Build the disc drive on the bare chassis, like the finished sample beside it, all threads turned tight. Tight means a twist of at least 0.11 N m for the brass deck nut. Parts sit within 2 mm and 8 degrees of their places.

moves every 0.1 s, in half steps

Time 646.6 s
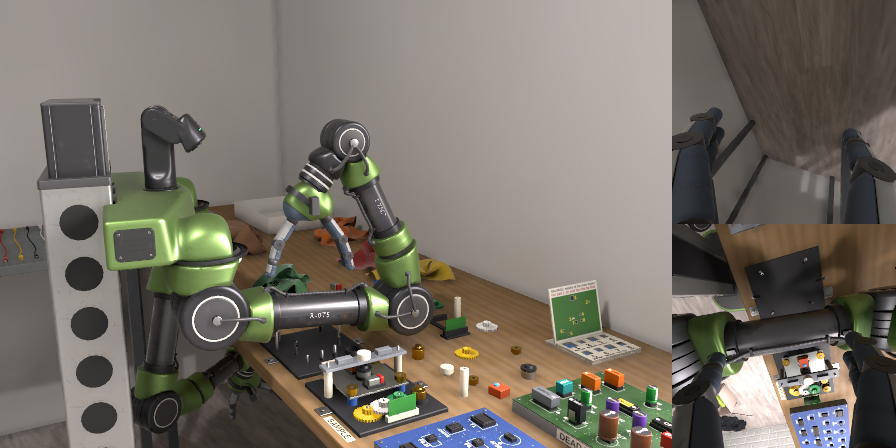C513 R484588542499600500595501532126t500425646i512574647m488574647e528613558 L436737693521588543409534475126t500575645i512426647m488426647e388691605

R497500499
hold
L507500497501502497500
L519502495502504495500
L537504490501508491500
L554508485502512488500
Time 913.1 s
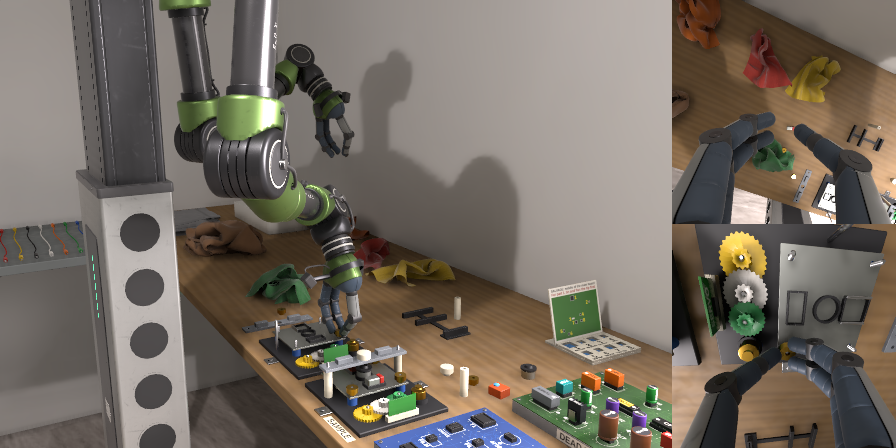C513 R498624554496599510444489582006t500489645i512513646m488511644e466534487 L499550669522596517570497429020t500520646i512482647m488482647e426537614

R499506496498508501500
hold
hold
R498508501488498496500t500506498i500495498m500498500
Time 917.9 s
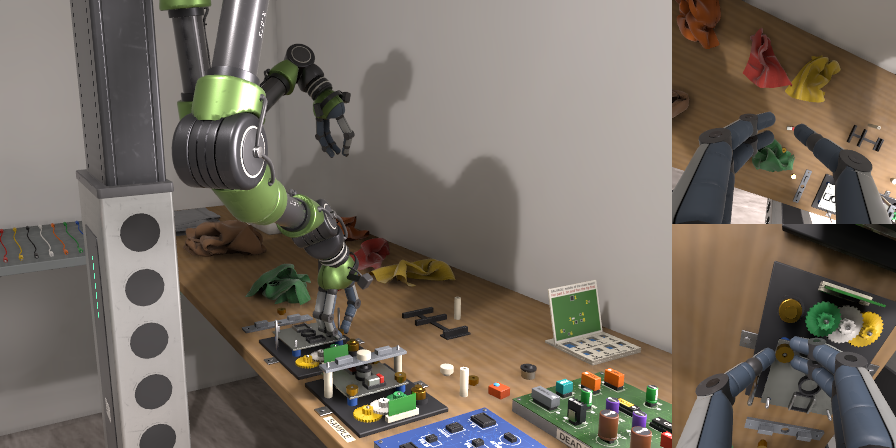C513 R497625555500600499437499423015t500482645i512515646m488514646e458528472 L499550669522596517570497429020t500520646i512482647m488482647e426537614

R500498500500512500500i500499500m500496500
R499500498500542500500m500499499
R499500498500562500500t500505498i500496498m500496498
R502500499502576499500t500510496i500492497m500493497
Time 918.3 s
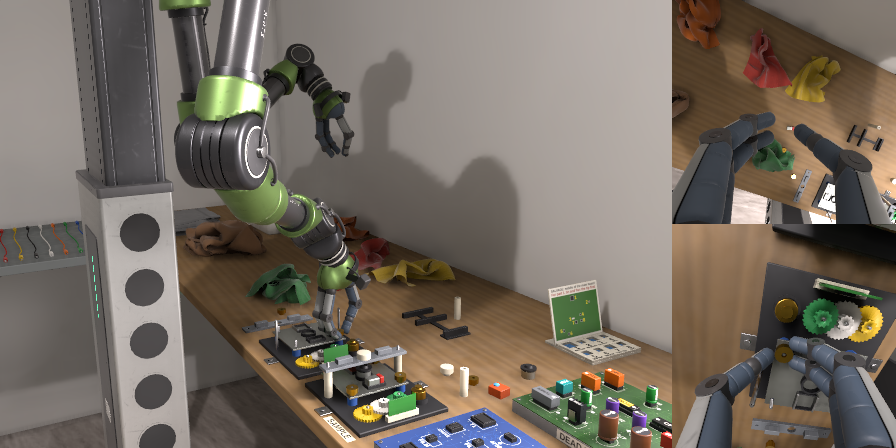C513 R497625555499600499426499433014t500481645i512514646m488511646e461528472 L499550669522596517570497429020t500520646i512482647m488482647e426537614

R503498501502596499500t500512496i500491497m500491497
R503498501499616498500
R502498499499630498500
R502498499499634498500m500492497
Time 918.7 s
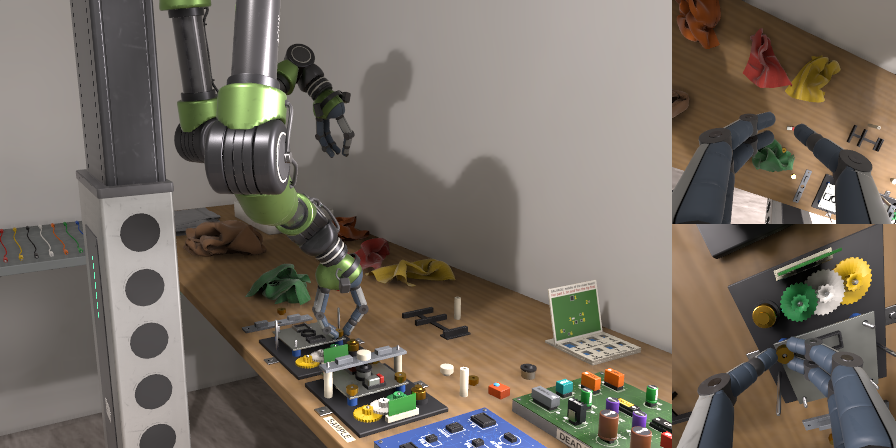C513 R498625555499600500401499487008t500485644i512511645m488510646e468531477 L499550669522596517570497429020t500520646i512482647m488482647e426537614

R501498497499636498500i500492497
R499498498497636499500
R499498498498636501500
R499498498498622501500t500505498i500495498m500494498
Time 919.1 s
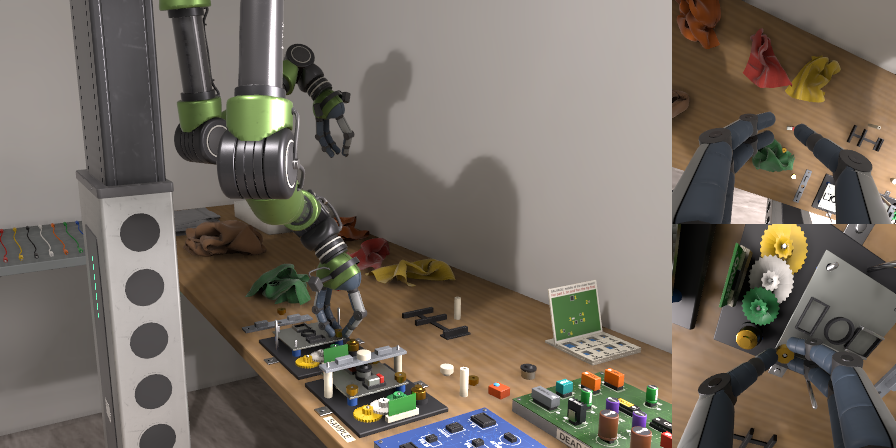C513 R498625555500600501420500560008t500485644i512512646m488510646e469535488 L499550669522596517570497429020t500520646i512482647m488482647e426537614

R499498498498580501500t500501500i500499500m500499500
R499498498498526501500t500499500i500501500m500501500
R499500498500458500500t500498500i500502500m500503500
R500500500500404500500
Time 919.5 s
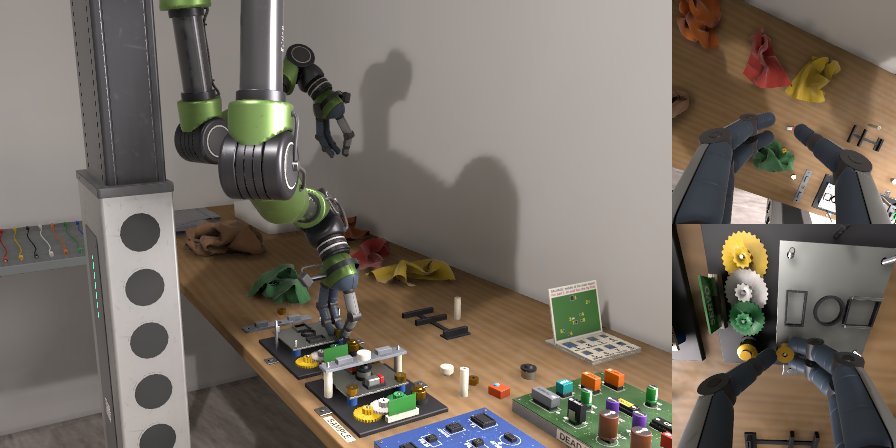C513 R498625555500600500438500578012t500483644i512514646m488512646e469535491 L499550670522596517570497429020t500520646i512482647m488482647e426537614

R498500501500372500500
R498498501500360500500
R497498499500356500500
R497498499502358499500t500501500i500499499
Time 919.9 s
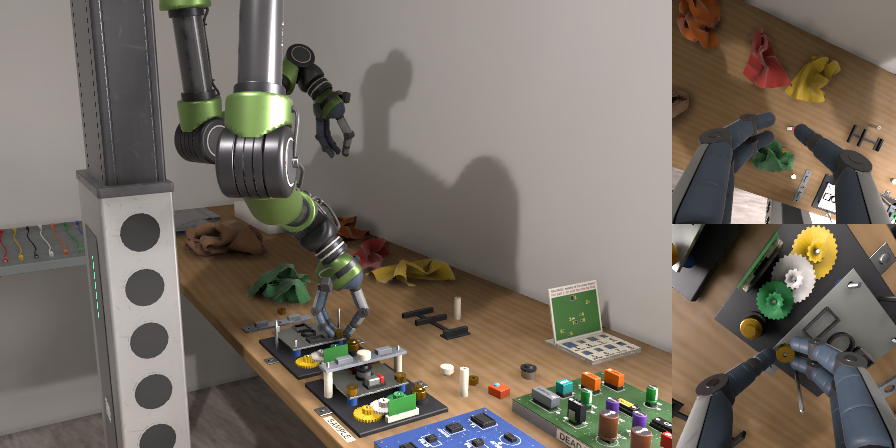C513 R498625555499600499401499515014t500483644i512515646m488513646e469533481 L499550669522596517570497429020t500520646i512482647m488482647e426537614

R498498501502364499500t500502500
R498498501502374499500t500499501i500499500m500499500
R498498501503410497500t500497501i500497501m500501500
R500498500505454496500t500501500i500499500m500498500
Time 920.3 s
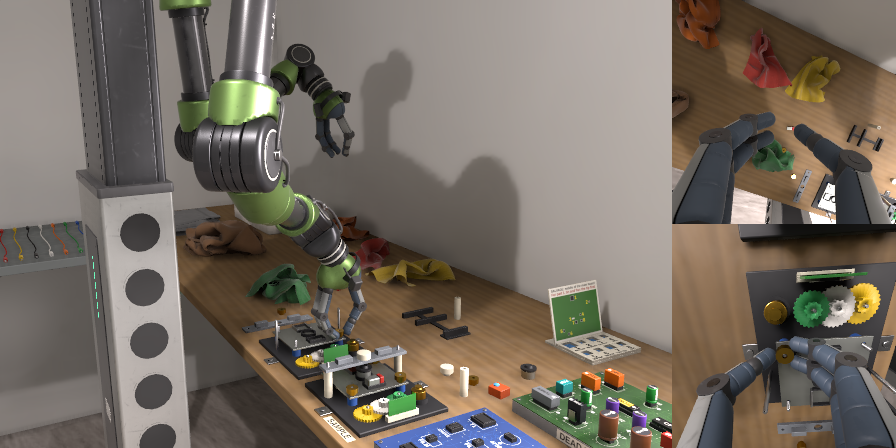C513 R498625555499600498416498446014t500482645i512514646m488513646e464529473 L499550669522596517570497429020t500520646i512482647m488482647e426537614

R500498500504516499500t500507498i500496499m500494499
R500500500503570501500t500512496i500493497m500491497
R500500500501610502500i500493497m500491496
R502500499500632500500i500494498m500493497
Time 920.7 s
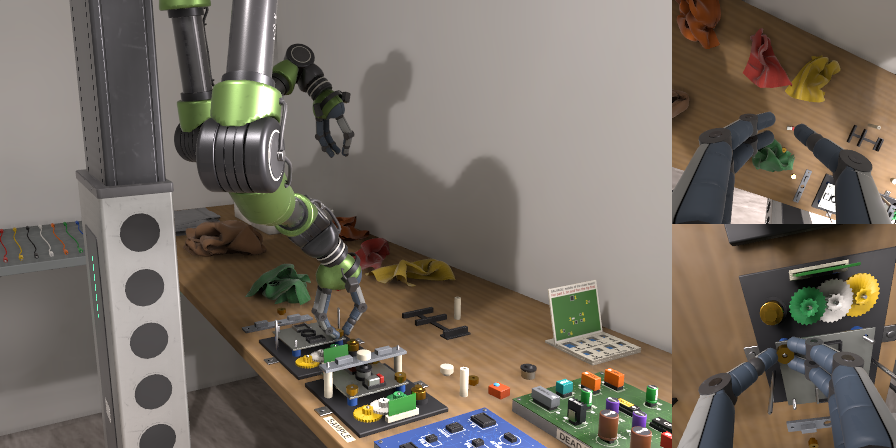C513 R498625555499600500405499468009t500485644i512512645m488511646e466530475 L499550669522596517570497429020t500520646i512482647m488482647e426537614

R501498497499642498500t500510496i500494498m500492497
R499498498497646499500i500493498
R499498498497646499500m500491497
R499498498497646499500
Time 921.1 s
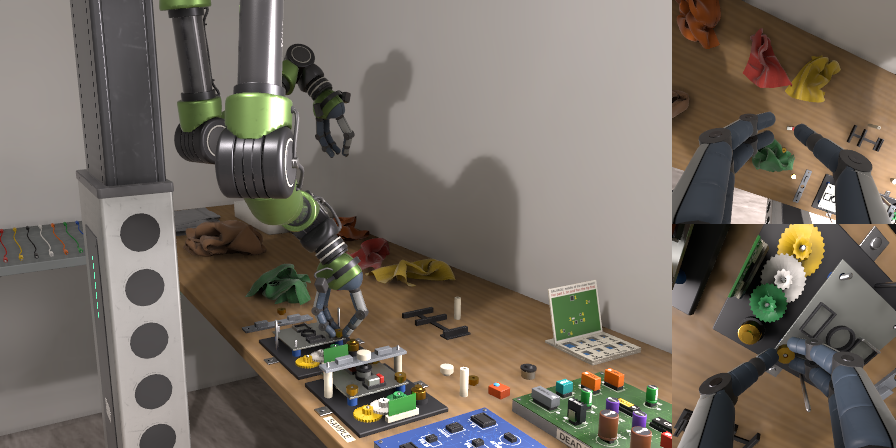C513 R498625555499600501412499547008t500486644i512512646m488511646e469534485 L499550669522596517570497429020t500520646i512482647m488482647e426537614

R499498498497616499500
R499498498498572501500
hold
R499498498498512501500
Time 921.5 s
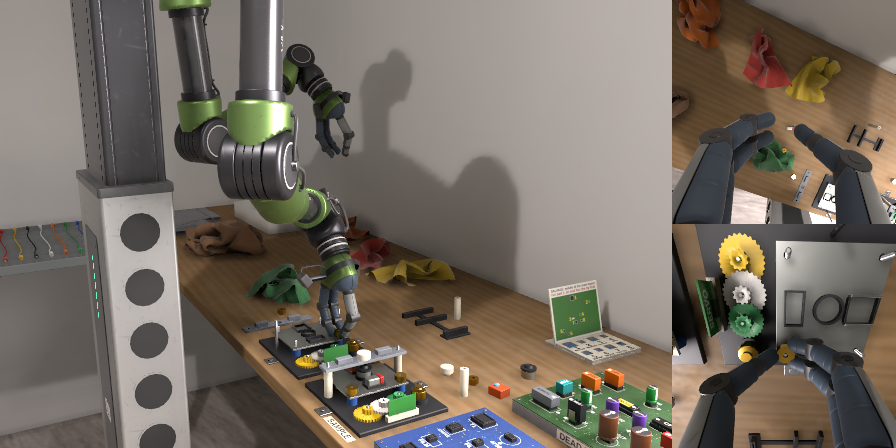C513 R498625555500600500445500584008t500486644i512512646m488511646e469536492 L499550670522596517570497429020t500520646i512482647m488482647e426537614

hold
hold
hold
R499498498500498500500t500506498i500494498m500494498
R499498498500494500500t500502499i500498499m500498499
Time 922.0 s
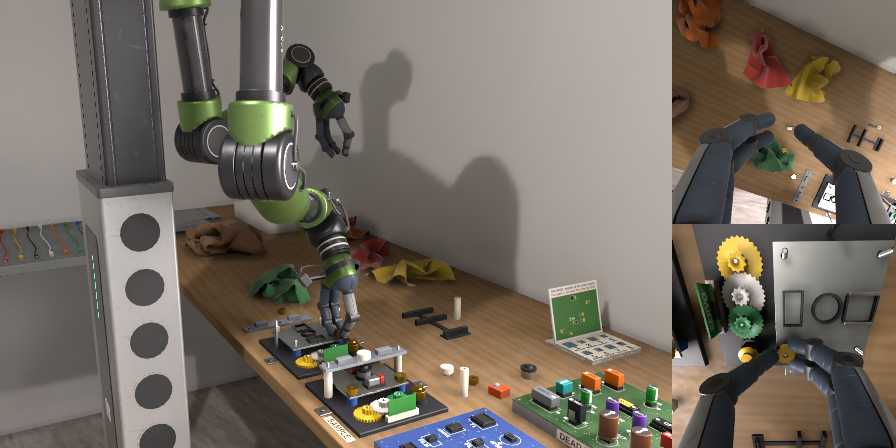C513 R498625555500600500447500585008t500486644i512512646m488511646e469536493 L499550670522596517570497429020t500520646i512482647m488482647e426537614

R499498498500492500500t500499500i500501500m500501500
R499498498500486500500t500498500i500502500m500502500
R498498501500456500500t500497500i500503500m500503500
R498500501500418500500t500495500i500505500m500505500
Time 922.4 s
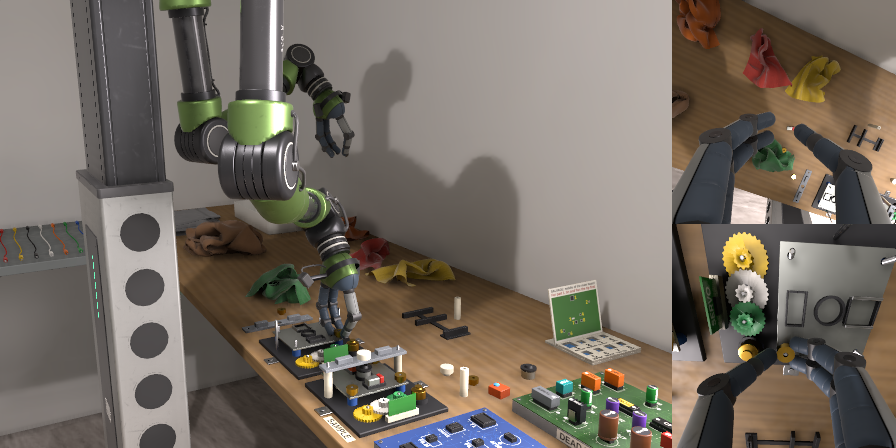C513 R498625555500600500439500579013t500484644i512515646m488513646e469535492 L499550670522596517570497429020t500520646i512482647m488482647e426537614

R498500501500388500500t500494501i500506500m500508500
R498498501502372499500t500497501
R497498499502368499500t500498501m500504500
R497498499502366499500
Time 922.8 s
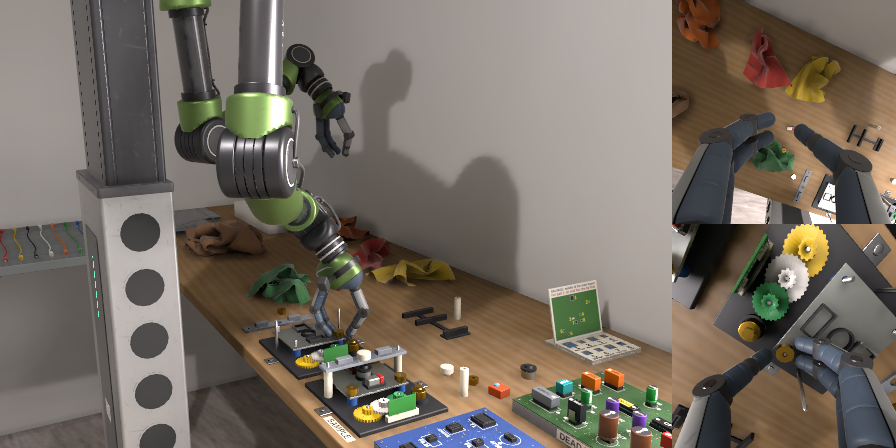C513 R498625555499600500403499523024t500479645i512521646m488520646e469533482 L499550670522596517570497429020t500520646i512482647m488482647e426537614

R497498499501366497500
R497498499501368497500t500502500i500498500m500497500
R498498501501384497500t500503499i500498500m500497499
R498498501504404499500t500508498i500495499m500494499
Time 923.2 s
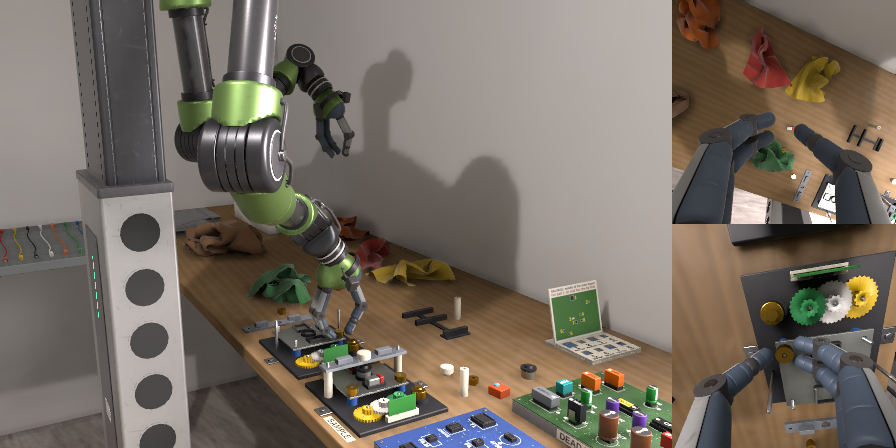C513 R497625555499600498413498451022t500480645i512519646m488519646e465529473 L499550669522596517570497429020t500520646i512482647m488482647e426537614

R498498501504420499500t500501500i500499500m500499500
R500498500504436499500t500498501i500501501m500501501
R503498501i500497501m500497501
R502498499502490499500
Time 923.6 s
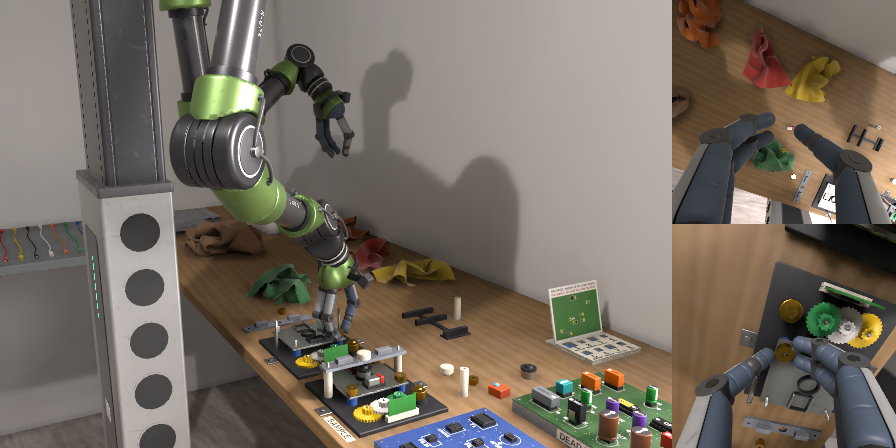C513 R497625555499600499438499422020t500480645i512518647m488517647e458528472 L499550669522596517570497429020t500520646i512482647m488482647e426537614

R499500498500522500500i500495500m500495500
R499500498500548500500i500494500m500494500
R500500500500564500500i500495500m500494500
R502498499499582498500i500494500m500494500
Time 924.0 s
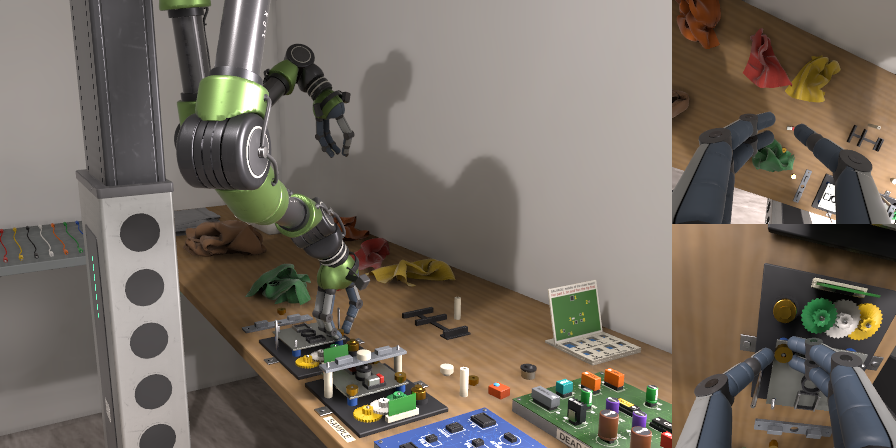C513 R497625555499600499424499435014t500480645i512512647m488511647e461528472 L499550669522596517570497429020t500520646i512482647m488482647e426537614

R503498501499602498500i500499500m500494500
R503498501501620497500t500504499i500497498m500497498
R503500501501632497500t500509497i500494497m500493496
R504500500499636498500t500513495i500491495m500489494
